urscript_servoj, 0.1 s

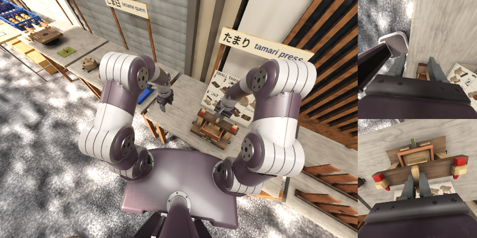R joints 1 13 33 105 0 29 27, 396 -192 232, 0 0 -100, 46 89 0, 15. L joints -8 7 44 90 0 39 -107, 421 139 259, 0 0 -100, 90 -43 0, 58. Torso joints 814. Base. Camera 7 9 872, 48 6 -88, 13 -99 0
servoj([0.0088, 0.2352, 0.5691, 1.8374, -0.0040, 0.5020, 0.4736]) # right
rq_move(213) # right
servoj([-0.1398, 0.1189, 0.7606, 1.5721, -0.0064, 0.6867, -1.8751]) # left
rq_move(99) # left
set_torso([0.814])
set_base([0.000, 0.000, 0.0000])

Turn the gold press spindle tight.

servoj([0.0130, 0.2313, 0.5737, 1.8413, -0.0020, 0.4902, 0.9302]) # right
rq_move(255) # right
servoj([-0.1407, 0.1191, 0.7604, 1.5718, -0.0068, 0.6872, -1.8740]) # left
set_base([0.000, 0.000, -0.0001])
